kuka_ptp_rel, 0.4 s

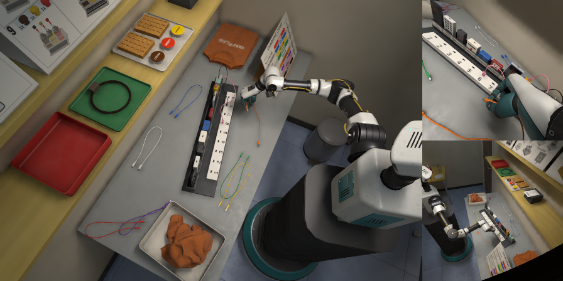R joints -4 67 93 79 -55 -7, 421 -499 142, -8 16 -98, 99 16 -6, 0, tips 16 39 124, 16 57 126, 7 45 63, -10 43 56, -22 42 51. Torso joints 441. Base. Camera 490 349 1352, 6 -45 -89, -98 -18 2

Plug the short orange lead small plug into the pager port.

PTP_REL {A1 4.89, A2 -0.11, A3 6.36, A4 -27.96, A5 -6.36, A6 10.24}
SET_index({index_x 0.3, index_y -1.2, index_z -0.7})
